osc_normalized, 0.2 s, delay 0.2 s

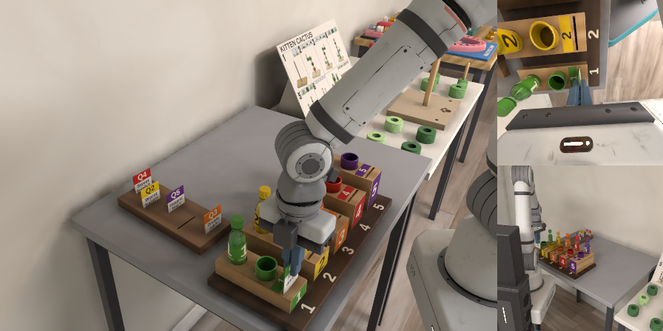R 425 79 877, 0 0 -100, -86 52 0, 2. Base. Camera 471 610 1417, 5 -84 -54, -100 -6 1

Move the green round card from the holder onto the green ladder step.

[-0.009, -0.002, -0.028, 0.000, 0.001, 0.014, 0.68, 0.000, 0.000, 0.000]
